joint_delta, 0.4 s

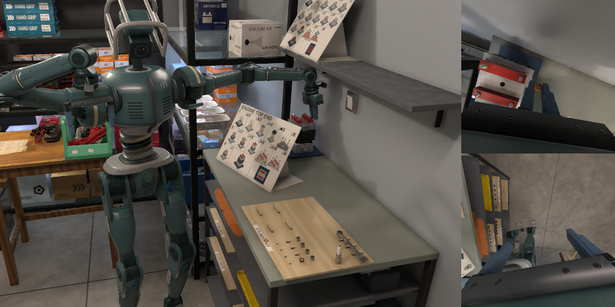R joints 135 63 -102 108 -61 111 -131, 360 -298 418, 0 0 -100, 0 -100 0, 110. L joints 77 100 -78 52 88 -80 31, 217 813 212, 7 19 -98, 98 -21 3, 15. Torso joints 486. Base. Camera 1556 -641 842, -75 53 -40, 58 82 1

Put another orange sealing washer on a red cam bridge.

L499522494460517498432494
